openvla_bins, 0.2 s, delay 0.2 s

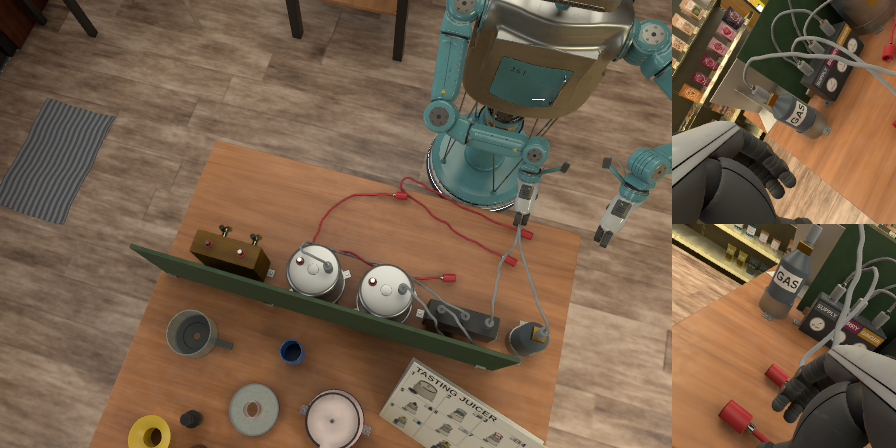R 568 -29 1612, 23 39 89, -40 87 -28, 31, tips 15 24 124, 21 70 125, 4 70 125. L 709 21 1412, 22 42 88, 54 -80 25, 31, tips 15 -24 124, 21 -70 125, 4 -70 125. Base. Camera 2409, -5 -32 -94

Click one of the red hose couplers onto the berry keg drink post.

135 143 137 128 131 131 81 128 128 128 128 128 128 128 128 128 128 128 128 128 128 128 82 128 128 128 128 128 128 128 128 128 128 128 128
